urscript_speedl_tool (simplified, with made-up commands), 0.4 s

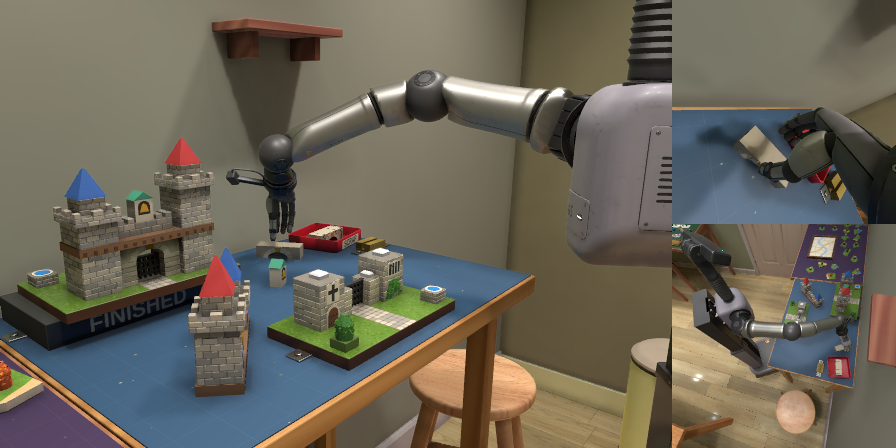R -124 298 1149, -7 100 0, 9 0 100, 46, tips 13 10 105, 17 69 105, 3 69 105, -10 70 102. Base. Camera 352, 0 24 97, 100 0 0

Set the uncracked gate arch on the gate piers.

speedl(in_tool([-0.004, -0.001, 0.049, -0.02, 0.00, 0.00]), a=5)
rq_move(126)
set_thumb([0.000, 0.013, 0.000])
set_index([0.000, -0.010, 0.000])
set_middle([0.000, -0.010, 0.000])
set_ring([0.000, -0.010, 0.000])
set_base([0.000, 0.000, 0.000])
